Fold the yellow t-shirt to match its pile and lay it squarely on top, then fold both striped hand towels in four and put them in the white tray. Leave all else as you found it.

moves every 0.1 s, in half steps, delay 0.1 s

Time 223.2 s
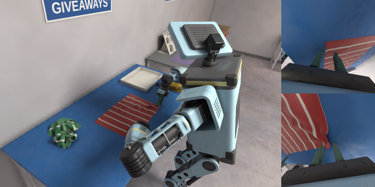C534 R555721538481593467560537571030e632653591 L510719453491584553425459552035e507643353

R504486504507496498500 L501484490491496492500
R507480504510494498506 L502478486487494488504
R509472505514490496500 L503468481482492484500
R509466505515488495505 L506464478479490481503
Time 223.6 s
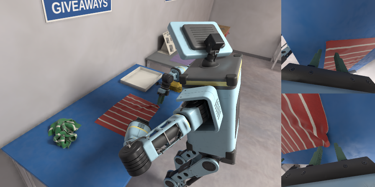C534 R556718539483594471559533574039e631652591 L511716451495588548421467552041e506640353

R507466507515486495500 L505464480478492483500e486474509
R507470507514484496500 L503468484479494484500e484476515
R506474505511482497500 L500474492484496488500
R502478504510482498500 L498480496487498494500
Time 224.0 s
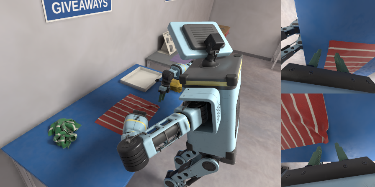C534 R558711540489597480551523583044e628649592 L512708447504594533415485551044e504635354

R500480503508482500500 L496484499487498496500
R500482503507482498500 L494484500490500496500
R499482504507480498500 L493484502490500496500
R497482506507478498500 L493484502490500496500
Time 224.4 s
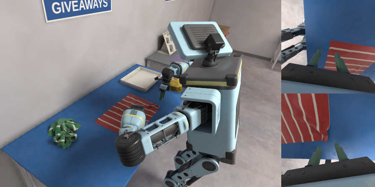C534 R558706541492599485540517590044e626647592 L511704447507597525414493551044e501634357

R497482506507478498500 L490486505491498498500
R496484507508478500500 L488486505491498498500
R495484506508476500500 L486486506491500498500
R493484505507474498500 L485486508491500498500
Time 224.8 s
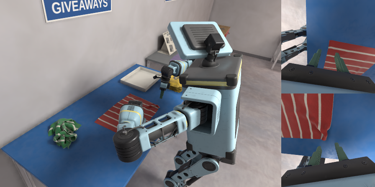C534 R557702542495599490524511596044e623646593 L509701447509598518414499550044e499632361

R492486506507474498500e482484502 L482488508492500500500
R491486508506474500500 L481490510492500500500
R489486509506472500500 L477490511493500499500
R489488509506472500500 L475490513493500499500
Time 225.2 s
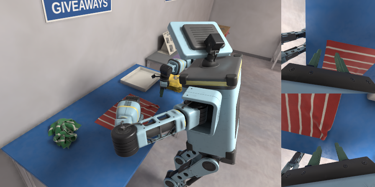C534 R555699543497600494505506600044e619643593 L505698449510599512414502551044e496631366

R489488509506472500500 L474490514493500502500
R488488511504470498500 L473492516495500503500
R485490511504468498500 L470492516495498503500
R484492509504466498500 L466494517495498503500
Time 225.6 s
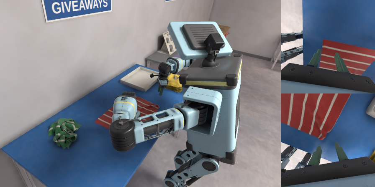C534 R553696545499600497483503599044e616641593 L500696452509599507414504550044e493631371

R484494509503466500500 L464494519493500505500
R482494511503466500500 L463496520495500506500
R482494511503464500500 L460496523496500507500e488490532
R482496511503464500500 L459496522496500507500
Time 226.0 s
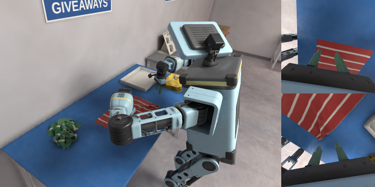C534 R549695548500600499459501591044e613640592 L492695456506600503413504550044e491630377

R482498511501470499500 L463498520496500507500
R485498508500476500500 L468498517497500506500
R490500505500482500500 L479500511499500504500
R495500503500490500500 L488500508
